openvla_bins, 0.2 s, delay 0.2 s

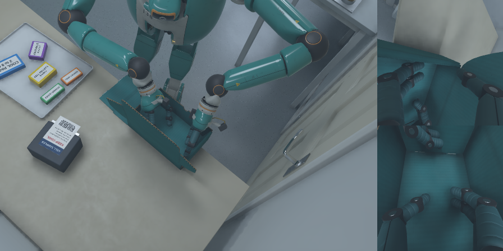R -88 5 1202, 31 80 51, -60 58 -55, 36, tips 0 -27 145, 12 26 147, -12 27 146. L 1 73 1127, -37 82 43, -16 40 -90, 59, tips 0 39 145, 12 -36 147, -12 -38 147. Base. Camera 1963, 17 -42 -89

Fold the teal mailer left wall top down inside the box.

128 128 128 128 128 128 88 128 128 128 128 128 128 128 128 128 128 128 128 128 128 128 121 128 128 128 128 128 128 128 128 128 128 128 128
